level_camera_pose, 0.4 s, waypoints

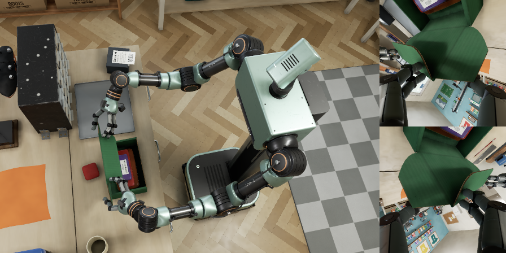R -224 1437 587, -32 49 -81, 69 -46 -55, 70, tips 0 -44 145, 12 45 147, -12 40 147. L -160 1437 332, -66 49 56, -35 47 -81, 72, tips 0 46 146, 12 -46 147, -12 -41 147. Base. Camera 1652, 10 91 40, 99 -11 0
R444859397468549419569454445070t500500500i500500500m500500500 L460859333434549556465547419072t500500500i500500500m500500500 B500500500

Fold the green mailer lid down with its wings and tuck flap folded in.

R445860397465548419564449442055t500508500i500490500m500495500 L461860332432548555471551419058t500492499i500509500m500505499
